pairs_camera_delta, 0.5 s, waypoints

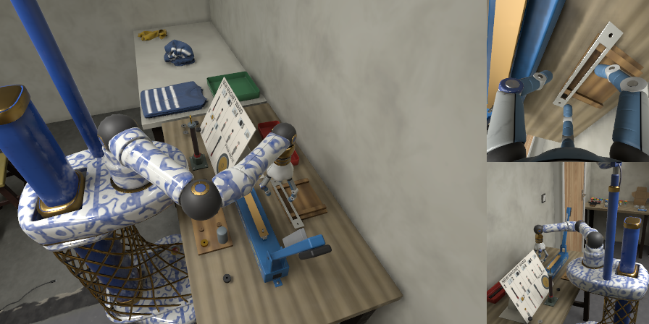R 124 101 1021, 2 72 69, 95 -22 21, 80, tips 0 -36 147, 47 27 147, -47 27 147. Base. Camera 1642, -2 -72 -69

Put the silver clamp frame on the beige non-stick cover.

position x=+35 y=+16 z=+40 rotation rx=-0.4 ry=+0.7 rz=-0.6 grip=-1 thumb thumb_x=+0 thumb_y=+0 thumb_z=+0 index index_x=-1 index_y=+0 index_z=+0 middle middle_x=+1 middle_y=-1 middle_z=+0 | base forward=+0 left=+0 turn_left=+0.0
